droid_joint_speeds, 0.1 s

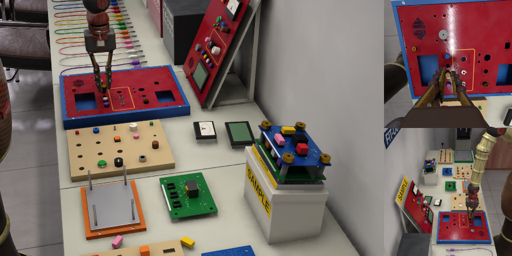R joints -35 47 7 117 -1 8 -69, 421 278 911, 0 0 -100, 97 26 0, 15. Torso joints 414. Base. Camera 736 -1279 1744, -2 84 -54, 100 3 1

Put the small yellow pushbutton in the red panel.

[-0.06, 0.09, 0.04, -0.08, 0.01, -0.05, 0.04, 1.00, 0.000, 0.000, 0.000, 0.00]
